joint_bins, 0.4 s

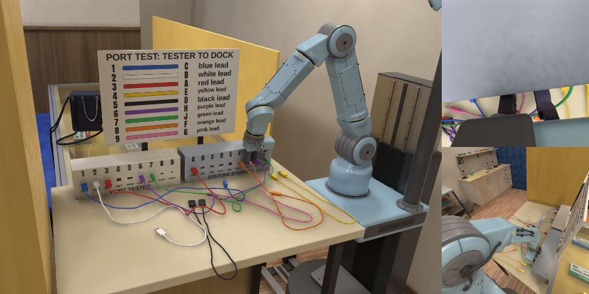R joints 0 18 -8 124 -27 44 84, 449 -87 59, 1 -21 -98, -100 1 -1, 20. Torso joints 429. Base. Camera 1057 973 599, -39 -84 -38, -91 41 5

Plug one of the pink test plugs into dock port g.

126 126 129 125 127 134 127 71 128 128 128 128
